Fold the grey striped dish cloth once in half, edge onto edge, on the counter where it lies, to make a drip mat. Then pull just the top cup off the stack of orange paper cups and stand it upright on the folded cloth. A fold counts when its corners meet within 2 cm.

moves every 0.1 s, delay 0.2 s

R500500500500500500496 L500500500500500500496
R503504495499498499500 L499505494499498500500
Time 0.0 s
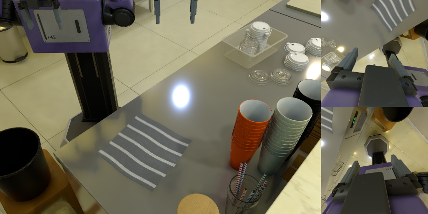C546 R397624471500600500400500500092e316584481 L507608448500600500400500500091e450567508

R508510487497496499492 L497513485498495499493
R515518475494493498500 L494524472497491498500
R522526463492490497493 L491533460496487498492
R526531456490487496500 L490540452496484498500
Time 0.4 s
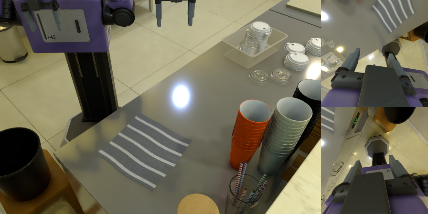C546 R400627467501600497400501496082e317585479 L506612444501600498400501495083e449568506

R528533454490486495492 L490543449495483498493e489515466
R529533454489486495500 L490543449495483497500
R529533454489486495492 L489542450494483497492
R528533454489486495500 L489542450494483497500
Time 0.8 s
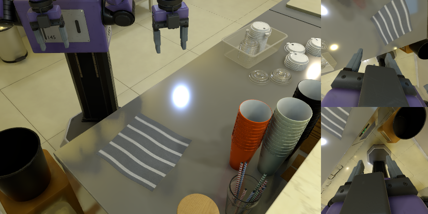C546 R409637452507599487402504481067e322590473 L503626427504600494403503476068e446573495

R529533454489486495493 L489543449494483497493
R529533454488486495500 L489543448494483497500e501520471
R529533454488486495492 L489543449494482497492e507519474
R529532454488486495500 L490543449494482497500
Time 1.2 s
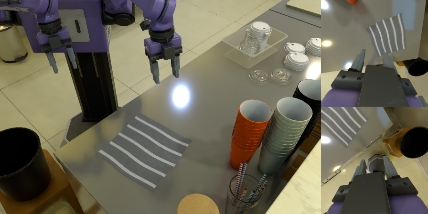C546 R418649436515596476407506464052e328597466 L499640410510599489410504457053e444580484

R529532455489486495492 L490542450494483497492
R529533455489486495500 L490543449494483497500
R529534455489485495491 L489543449493483497492
R528536457488485495500 L490545450493482497500
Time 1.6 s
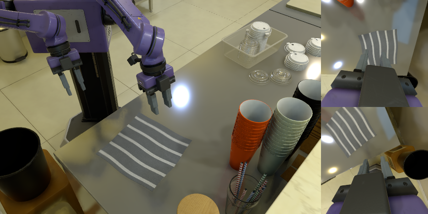C546 R429662418526591467415505447027e334606461 L495657391517598485423504437029e446589473

R527537459487484494500 L490546453493481497497
R524539463489487495500 L491547457494484497500
R521540467492491496500 L491548460495488498500
R518541472 L492548465497493499500
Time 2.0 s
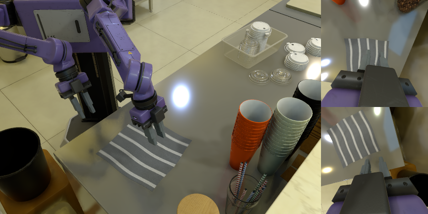C546 R438674404537584461426501433027e339617457 L491673375523596483437501422026e447604462

R516542476 L494548470498496499500
R513539481 L495544476
R509534486 L497538482
R505524491 L498526489
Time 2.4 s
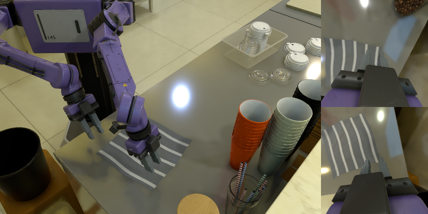C546 R443687397539583460428500431027e347628455 L489687366525595483442501419026e453622455

L499513495
hold
hold
hold
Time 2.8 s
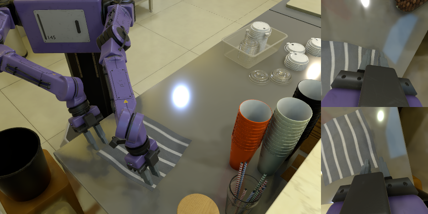C546 R444693395539583459428500431027e350632455 L488694363525595482441500419026e457629454

R500502500 L500502500
R501510500 L500510500
R501520500500499500500 L501520500
R501525500 L501525500
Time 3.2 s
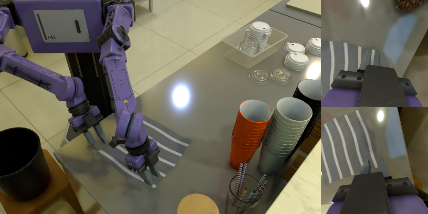C546 R444695395539583459427500431027e350632455 L488696363525595482441500419026e457629454

R500525499 L501524500
R500519500 L500519500
R500513501500500500493 L500512500500500500494
R501506502 L500506501
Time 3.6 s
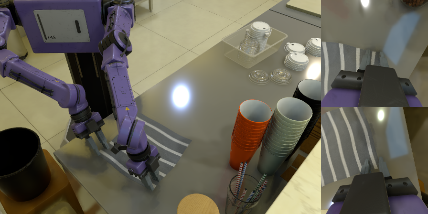C546 R444702394539583460428500431027e351637456 L489703363525595482441500419026e458634454

R501504503500500500490 L502504503500499500490
R503504504 L503504504
R503504504501500501494 L504504505500500500495
R504504505501500501494 L504504505501500500495
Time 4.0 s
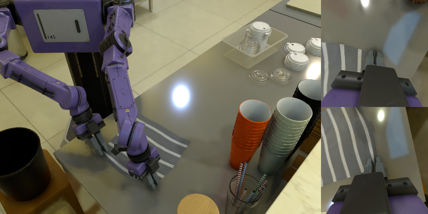C546 R445703396539582459428500431003e351637456 L489704364526595482442500419003e457634454

R504504505501500501495 L505504505
R503504504
R502503503 L503503503
R502500502 L502500502
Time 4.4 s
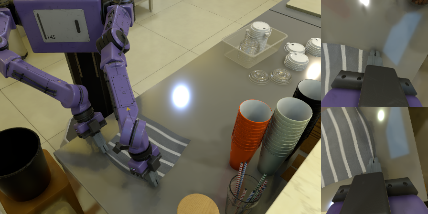C546 R446703397539583459428500431002e352637456 L490704365525595482442500419003e456632454

R502494502 L502494502500500500500
R505480506 L505480506e490480503
R508464511 L508464511e486468506
R513454520 L514454521e484458509
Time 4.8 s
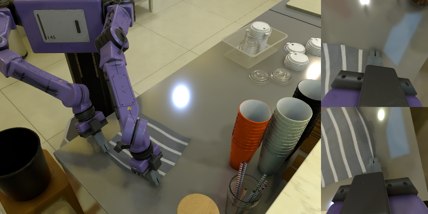C546 R447700398539583460428500430002e352636456 L491701366525595482442500419003e454629454

R517455526 L517455526
R514470521 L514469521
L508485511
R503497503
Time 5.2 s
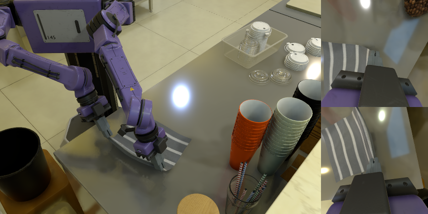C546 R452686406539583460428500431002e353627457 L496687374525595481442499419003e450615458

hold
hold
hold
R507495511498498498500 L508496513502500502500
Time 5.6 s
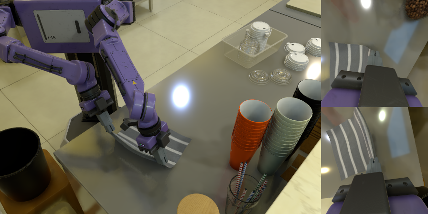C546 R452686406539583460428500431002e354626457 L496687374525595482442500419003e449614458

R515492522496496495500 L517493524503500504500
R523492535494494493500 L526494537504500507500
R528498543494493492500 L530500545505500508500
R530508546493492492500 L532511549506500508500
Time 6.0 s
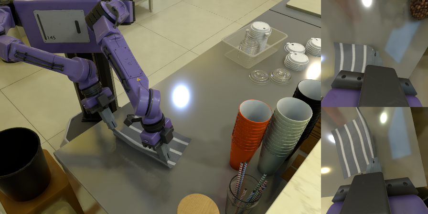C546 R456684411544580458431500428002e353625457 L501685380522596485442500419003e451609460

R530518545494492492500e510511501 L532521548506500508500e520488505
R527527541494493492500e512518501 L530529543506500508500e522497501
R524533536495494493500e513524501 L526534538505500507500
R519535529496495495500 L521536530504500505500
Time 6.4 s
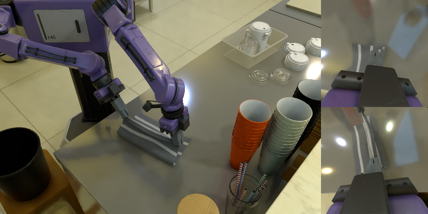C546 R467689426554572456437500422002e356627458 L512691396512599491442500419003e458603462

R514533522497496496522 L515534523503500503522
R508523513 L508523513
L503512506
hold
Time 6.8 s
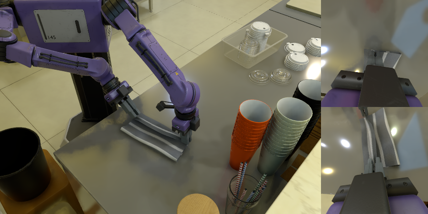C546 R473700435560567456441500419024e360635458 L518702405507600495442500419025e464606461

R500500501 L500500501
R504501507 L505500507
R510501513 L510500514
R514498519 L514497520
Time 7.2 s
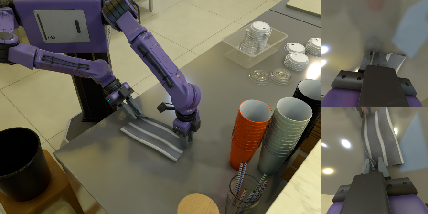C546 R473701435560567456441500419024e361635459 L519703406507600495442500419025e464607461

R514495520 L514495521
R510500515 L510501515
R505508509 L505508508
R502507503 L502507503
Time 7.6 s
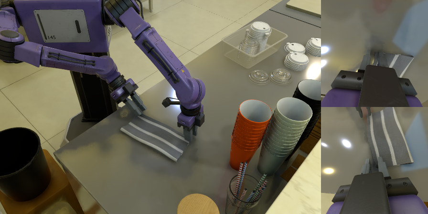C546 R478700442560567456441500419024e366635461 L524703413507600495442500419025e466603463

R500496500500500500512 L500496500500500500512
R498475497 L498475496
R495461494e489480496 L495461494
R495465495 L496465495
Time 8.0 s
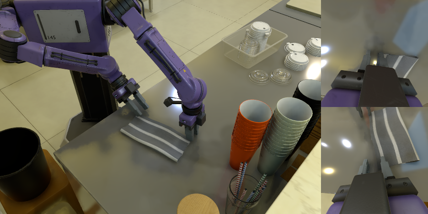C546 R478699442560567456441500419036e366634461 L524702412507600495442500419037e467603463

R497480497
L499495499
hold
hold
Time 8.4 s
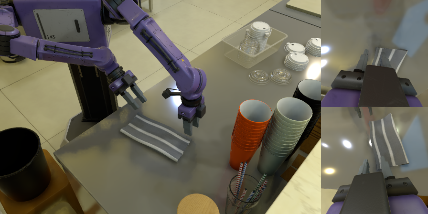C546 R477691441560567456441500419036e363630460 L523693411507600495442500419037e465599465

hold
hold
hold
R490493500 L501491498498499497504
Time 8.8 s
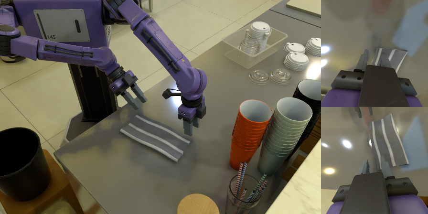C546 R477691441560567456441500419036e364630460 L523693411507600495442500419037e465599465

R479485499 L502481496496498492511e481493504
R463474499 L503467494493498487500e469487508
R452468500 L502457493491497483508e460486510
R445467499 L503452491489497481500e457486512
